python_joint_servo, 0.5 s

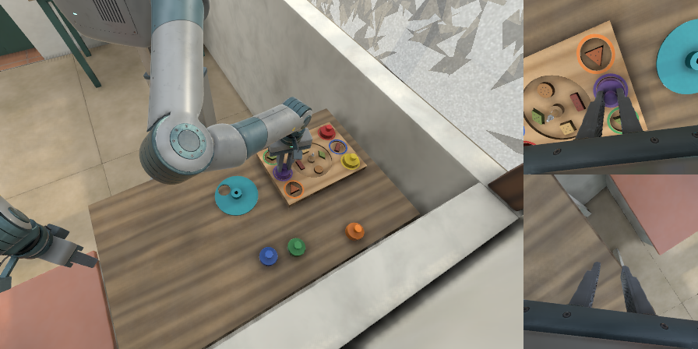R joints 76 0 -100 62 -99 75 -113, 657 73 99, 0 0 -100, -5 -100 0, 38. L joints 78 13 129 127 124 71 58, 216 538 67, 0 0 -100, 48 -87 0, 22. Torso joints 892. Base. Camera 681 547 804, -49 -9 -87, -23 97 3
right.servo_j([1.318, -0.001, -1.738, 1.085, -1.727, 1.306, -1.964])
right.gripper.move(0.038)
left.servo_j([1.355, 0.223, 2.257, 2.224, 2.158, 1.233, 1.020])
left.gripper.move(0.022)
torso.move(0.892)
base.move(0.000, 0.000, 0.000)

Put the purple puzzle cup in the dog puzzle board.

left.servo_j([1.344, 0.223, 2.267, 2.213, 2.168, 1.229, 1.023])
left.gripper.move(0.017)
